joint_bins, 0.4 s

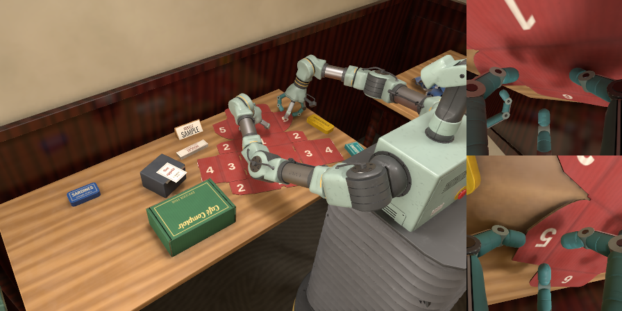R joints 80 14 -79 42 -118 89 111, 686 -107 809, 12 28 -95, 34 89 30, 47, tips 0 -34 134, 27 15 133, -27 15 133. L joints 60 11 -35 56 -143 86 79, 705 43 820, 32 -58 -75, 22 82 -53, 73, tips 0 44 146, 39 -23 147, -39 -23 147. Torso joints 284. Base. Camera -305 853 1796, 61 -42 -67, -56 -83 0

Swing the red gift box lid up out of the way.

129 128 141 129 137 122 127 73 128 130 128 128 128 128 128 128 128 128 128 128 127 128 128 128 149 128 127 128 128 128 128 128 128 128 128 128 128 128
